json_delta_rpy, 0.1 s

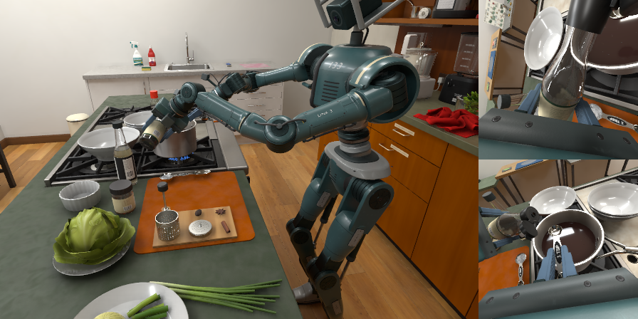R 573 -146 174, 81 -8 -58, -10 -100 0, 13. L 703 -29 162, 67 -29 -68, -71 3 -71, 57. Base. Camera 587 939 513, -16 -88 -44, -98 18 -1

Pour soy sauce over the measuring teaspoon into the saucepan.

{"right": {"grip": 0.07}, "left": {"position": {"x": 0.6, "y": -0.8, "z": 0.3}, "rotation": {"roll": 1.0, "pitch": -0.5, "yaw": -0.3}, "grip": 0.41}}
